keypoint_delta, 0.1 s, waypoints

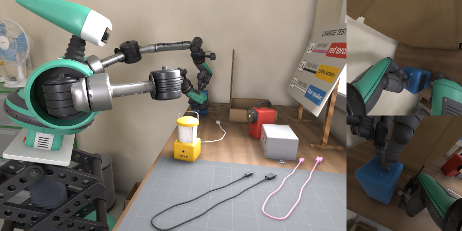R 128 321 1124, 4 94 33, 98 3 -20, 2, tips 19 34 107, 18 56 108, 6 46 62, -10 44 55, -22 42 50. L 141 215 1189, -26 96 5, -75 -18 -64, 0, tips 15 -37 124, 16 -55 125, 6 -44 75, -10 -41 66, -22 -39 60. Base. Camera 351, 0 29 96, 100 1 0

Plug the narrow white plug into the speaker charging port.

R502501502503501497494501499t500513493i502489493m500500501r500499501l500500500 L500514501494498495500500501t500500499i499491502m500500499r500500500l500500500 B500500500
